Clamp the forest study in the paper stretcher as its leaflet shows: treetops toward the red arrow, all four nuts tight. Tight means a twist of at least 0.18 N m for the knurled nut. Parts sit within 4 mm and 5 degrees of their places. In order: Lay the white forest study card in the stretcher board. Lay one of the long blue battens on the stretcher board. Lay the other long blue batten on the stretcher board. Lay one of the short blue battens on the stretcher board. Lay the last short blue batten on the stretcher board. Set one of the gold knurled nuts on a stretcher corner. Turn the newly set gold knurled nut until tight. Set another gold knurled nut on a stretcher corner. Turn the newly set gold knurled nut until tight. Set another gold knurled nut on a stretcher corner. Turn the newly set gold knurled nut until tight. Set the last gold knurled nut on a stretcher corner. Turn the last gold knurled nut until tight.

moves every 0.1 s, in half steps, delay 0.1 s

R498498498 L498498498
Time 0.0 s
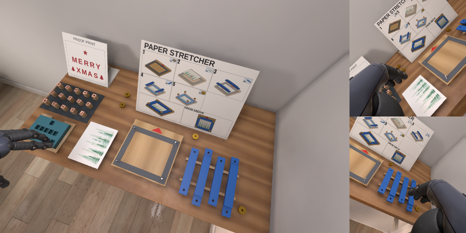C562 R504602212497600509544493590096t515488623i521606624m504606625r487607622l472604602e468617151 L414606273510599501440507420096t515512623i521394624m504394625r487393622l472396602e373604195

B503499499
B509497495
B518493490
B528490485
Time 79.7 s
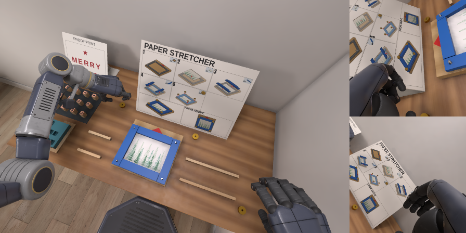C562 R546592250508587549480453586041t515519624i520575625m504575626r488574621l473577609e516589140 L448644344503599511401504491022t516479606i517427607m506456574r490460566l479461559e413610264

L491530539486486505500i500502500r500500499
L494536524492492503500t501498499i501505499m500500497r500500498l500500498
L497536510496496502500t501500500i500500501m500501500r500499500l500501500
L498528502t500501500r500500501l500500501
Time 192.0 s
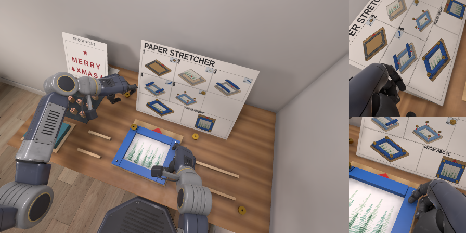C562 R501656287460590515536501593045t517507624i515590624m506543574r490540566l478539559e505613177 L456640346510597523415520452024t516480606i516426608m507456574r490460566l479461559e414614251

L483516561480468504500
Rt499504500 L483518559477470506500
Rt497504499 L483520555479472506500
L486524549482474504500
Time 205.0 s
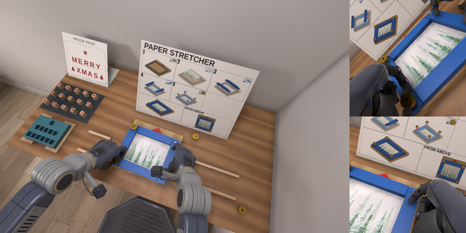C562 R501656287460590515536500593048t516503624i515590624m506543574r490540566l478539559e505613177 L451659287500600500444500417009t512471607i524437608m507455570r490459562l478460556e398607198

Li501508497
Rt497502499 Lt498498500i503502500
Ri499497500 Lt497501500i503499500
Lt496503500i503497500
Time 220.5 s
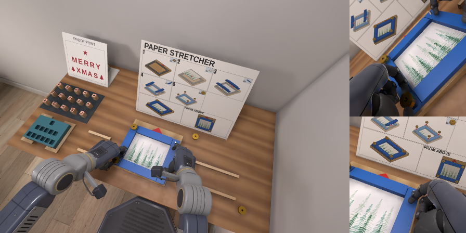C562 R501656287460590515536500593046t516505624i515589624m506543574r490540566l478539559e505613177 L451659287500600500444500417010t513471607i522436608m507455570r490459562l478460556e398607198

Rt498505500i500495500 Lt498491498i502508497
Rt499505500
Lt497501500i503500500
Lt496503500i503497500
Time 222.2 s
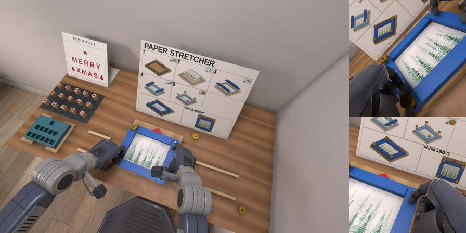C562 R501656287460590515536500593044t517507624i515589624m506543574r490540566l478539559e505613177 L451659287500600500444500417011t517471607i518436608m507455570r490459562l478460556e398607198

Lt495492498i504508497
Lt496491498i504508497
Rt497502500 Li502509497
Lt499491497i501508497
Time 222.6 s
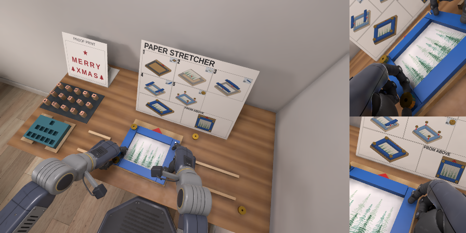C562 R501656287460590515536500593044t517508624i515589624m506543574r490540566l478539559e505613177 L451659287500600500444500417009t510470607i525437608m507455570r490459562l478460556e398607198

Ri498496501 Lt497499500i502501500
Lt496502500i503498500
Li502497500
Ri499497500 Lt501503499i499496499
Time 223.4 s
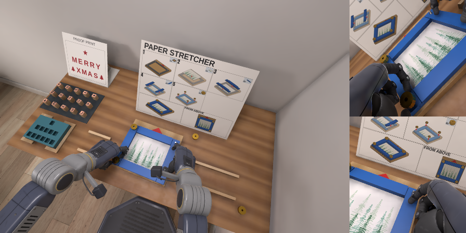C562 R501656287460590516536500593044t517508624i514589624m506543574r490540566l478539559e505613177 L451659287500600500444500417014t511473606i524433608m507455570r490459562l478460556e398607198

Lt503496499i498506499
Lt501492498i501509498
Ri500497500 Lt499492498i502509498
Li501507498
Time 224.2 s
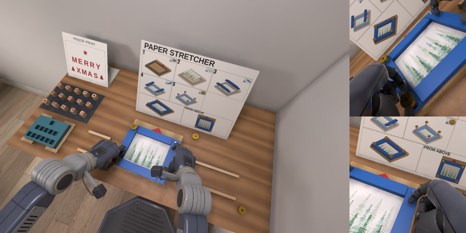C562 R501656287460590515536500593044t517508624i515589624m506543574r490540566l478539559e505613177 L451659287500600500444500417011t515471607i519436608m507455570r490459562l478460556e398607198

Lt496491497i504508497
Lt497491498i502509497
Li501508497
Lt498498500i503502500
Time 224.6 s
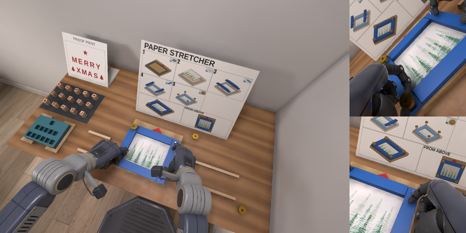C562 R501656287460590515536500593044t517507624i515589624m506543574r490540566l478539559e505613177 L451659287500600500444500417007t508469607i526438608m507455570r490459562l478460556e398607198

Ri500498500 Lt497501500i503499500
Lt497503500i504497500
Ri499498500 Lt499503499i501497499
Lt505503500i496496500
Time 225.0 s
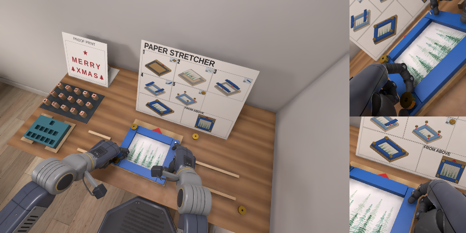C562 R501656287460590515536500593044t517508624i515589624m506543574r490540566l478539559e505613177 L451659287500600500444500417009t505470607i530437608m507455570r490459562l478460556e398607198

Rt497499499 Lt510503500i490495500
Lt513503500i488496500
Rt496499500 Lt509501500i491499500
Lt505497499i496504499
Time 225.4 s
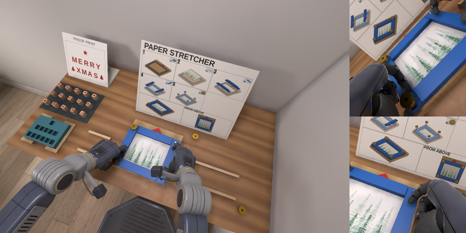C562 R501656287460590516536500593044t517507623i515589624m506543574r490540566l478539559e505613177 L451659287500600500444500417016t516474607i520432608m507455570r490459562l478460556e398607198

Lt501494498i500508498
Rt496499500 Lt500492498i501509498
Lt498493498i501507498
Ri499498501
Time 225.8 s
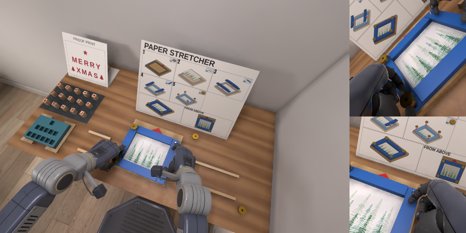C562 R501656287460590515536500593044t517507623i515589624m506543574r490540566l478539559e505613177 L451659287500600500444500417011t518472606i518436608m507455570r490459562l478460556e398607198

Lt497493498i502507497
Lt497493498i504507498
Lt496492498i505507498
Ri499499500 Lt496492498i505508498
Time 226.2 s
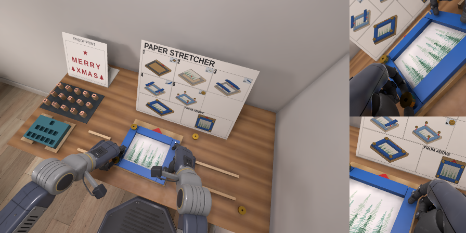C562 R501656287460590516536500593044t516507623i515589624m506543574r490540566l478539559e505613177 L451659287500600500444500417010t515471607i520436608m507455570r490459562l478460556e398607198

Lt496491498i503508497
Li501508497
Ri500499500 Lt499492498i500508497
Lt497500500i502501500
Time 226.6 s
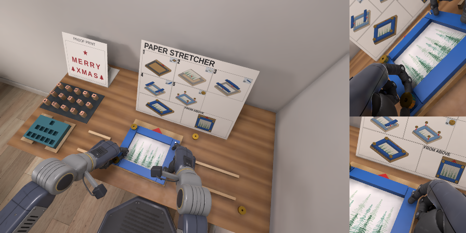C562 R501656287460590516536500593044t516507623i515589624m506543574r490540566l478539559e505613177 L451659287500600500444500417007t508468607i527439608m507455570r490459562l478460556e398607198

Lt496503500i503498500
Li502497500
Lt502503499i498495499
Lt509503500i493495500
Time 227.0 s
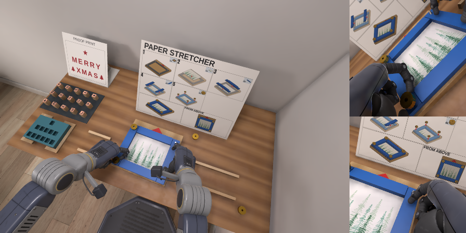C562 R501656287460590516536500593044t517507623i515589624m506543574r490540566l478539559e505613177 L451659287500600500444500417010t504471607i530437608m507455570r490459562l478460556e398607198

Lt513503500i489496500
Rt496499501 Lt511502500i490498500
Rt497499501i499500500 Lt506499499i494502499
Lt502495499i498506499
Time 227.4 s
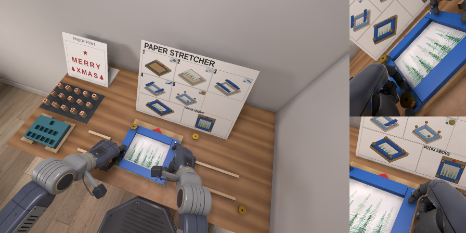C562 R501656287460590515536500593044t517507624i515589624m506543574r490540566l478539559e505613177 L451659287500600500444500417015t517474607i518432608m507455570r490459562l478460556e398607198

Lt501492498i501509498
Lt499493498i501508498
Rt496498500
Rt496497500 Lt498494499i502507498
Lt497493498i503507497
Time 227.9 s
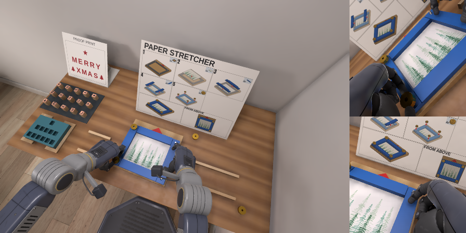C562 R501656287460590515536501593044t517508624i515589624m506543574r490540566l478539559e505613177 L451659287500600500444500417011t517471606i518436608m507455570r490459562l478460556e398607198

Rt496496499 Lt496492498i504507498
Rt497496499 Lt496492497i505508497
Rt496495499 Lt496491498
Lt497491498i502509497
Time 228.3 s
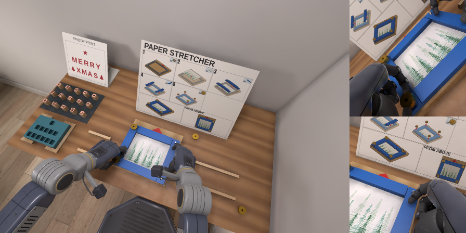C562 R501656287460590515536500593044t517507623i515589624m506543574r490540566l478539559e505613177 L451659287500600500444500417009t511470607i524437608m507455570r490459562l478460556e398607198

Li501508497
Rt495495500 Lt498499500i503502500
Lt497502500i503499500
Rt495495500 Lt497503500i503497500
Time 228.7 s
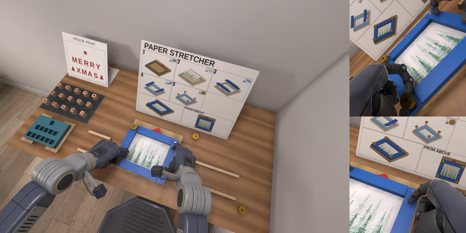C562 R501656287460590515536500593045t516506623i515589624m506543574r490540566l478539559e505613177 L451659287500600500444500417007t506469607i529439608m507455570r490459562l478460556e398607198

Ri499501500 Lt500503500i500496500
Rt496495499 Lt506503500i494495500
Lt511503500i489495500
Lt512502500i488497500
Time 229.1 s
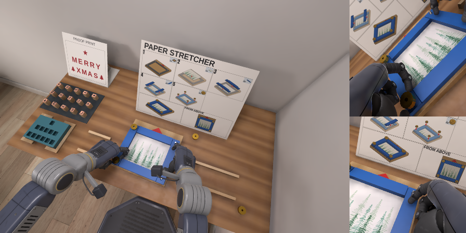C562 R501656287460590515536501593046t516505623i515589624m506543574r490540566l478539559e505613177 L451659287500600500444500417013t508472607i527433608m507455570r490459562l478460556e398607198

Rt495496500 Lt509500499i493501499
Rt496497500 Lt504497499i497505499
Lt501493498i501509498
Rt496496500 Lt500492498i501509498
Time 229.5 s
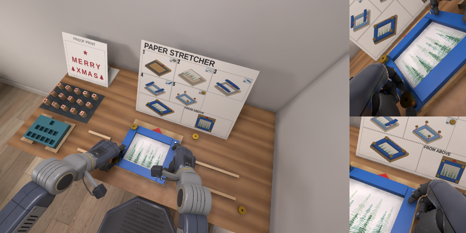C562 R501656287460590515536501593047t516504623i515589624m506543574r490540566l478539559e505613177 L451659287500600500444500417013t519473606i517435608m507455570r490459562l478460556e398607198

Rt497496500 Lt498493498
Li502506498
Rt497497500i499502501 Lt497493498
Rt498497500 Lt496493498i504507497
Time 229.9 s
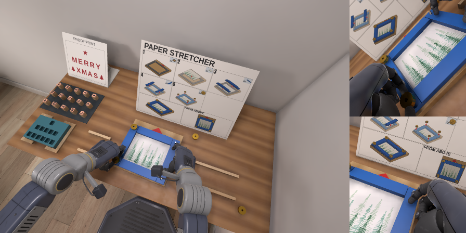C562 R501656287460590515536501593048t516503624i515589624m506543574r490540566l478539559e505613177 L451659287500600500444500417011t517471607i518436608m507455570r490459562l478460556e398607198

Ri499502500 Lt496492498i504507497
Rt499498500 Lt496492498i504508497
Lt497491498i503508498
Rt499499500 Lt498491498i502508498
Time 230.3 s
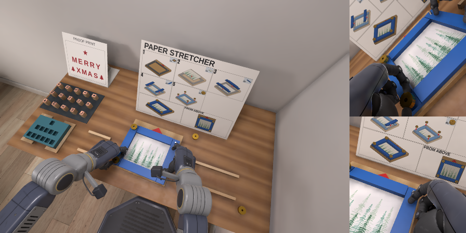C562 R501656287460590515536500593049t516502624i515589624m506543574r490540566l478539559e505613177 L451659287500600500444500417009t511470607i524437608m507455570r490459562l478460556e398607198

Rt500499500
Lt497501500i503500500
Lt496503499i503497499
Lt498503499i502496499
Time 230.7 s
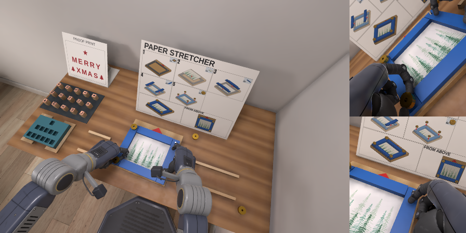C562 R501656287460590515536500593049t517502624i515589624m506543574r490540566l478539559e505613177 L451659287500600500444500417007t506468607i529439609m507455570r490459562l478460556e398607198

Rt500500499 Lt504503500i497495500
Rt496501500 Lt510504500i491495500
Rt500501500 Lt513504500i488496500
Rt499502500 Lt510502500i491499500
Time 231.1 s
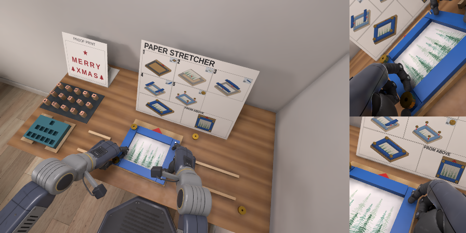C562 R501656287460590515536500593050t517502623i515590624m506543574r490540566l478539559e505613177 L451659287500600500444500417014t511473606i524432608m507455570r490459562l478460556e398607198

Lt505498500i495503500
Rt500502500 Lt501494499i499508499
Lt500492499i501509498
Ri499500499 Lt499493498i502508497
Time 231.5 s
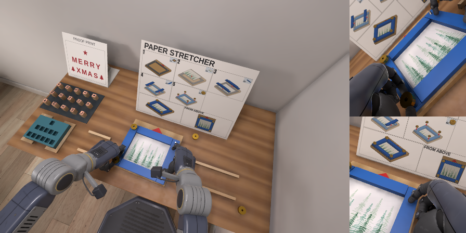C562 R501656287460590515536500593049t517503624i515590624m506543574r490540566l478539559e505613177 L451659287500600500444500417012t518472606i517435608m507455570r490459562l478460556e398607198

Lt498494498
Ri499499500 Lt497494498i502507497
Lt497493498i503507497
Rt500502500 Lt496493498i504508497
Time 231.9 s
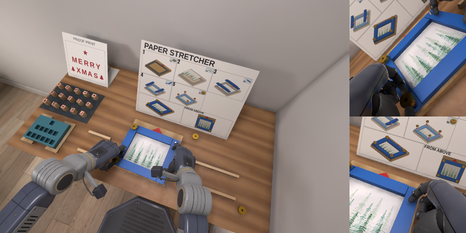C562 R501656287460590515536501593049t517503624i515590623m506543574r490540566l478539559e505613177 L451659287500600500444500417011t516471607i519436608m507455570r490459562l478460556e398607198

Lt496492498i504508498
Lt496491498i503509497
Ri498498500 Lt497491498i502509497
Ri498498501
